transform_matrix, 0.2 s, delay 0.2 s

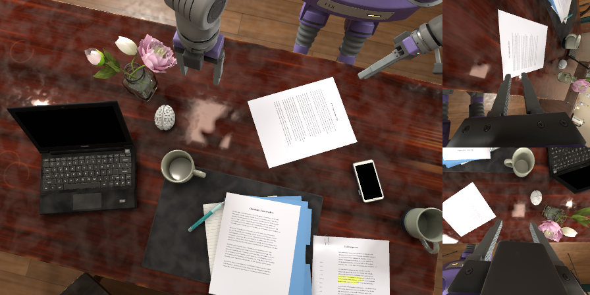R 459 -383 295, 7 -3 -100, -8 -100 2, 62. L 285 29 116, 38 -53 -76, 44 -61 66, 22. Camera 709 -281 923, -17 -4 -99, -23 97 0
right matrix: 0.994 -0.083 0.067 0.459 -0.081 -0.996 -0.026 -0.383 0.069 0.020 -0.997 0.295; gripper: 0.062
left matrix: 0.812 0.440 0.385 0.285 0.584 -0.614 -0.530 0.029 0.003 0.655 -0.756 0.116; gripper: 0.022

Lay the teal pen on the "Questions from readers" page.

right matrix: 0.963 -0.205 0.174 0.550 -0.196 -0.978 -0.068 -0.358 0.184 0.031 -0.982 0.264; gripper: 0.048
left matrix: 0.812 0.440 0.384 0.285 0.584 -0.614 -0.531 0.029 0.003 0.655 -0.755 0.116
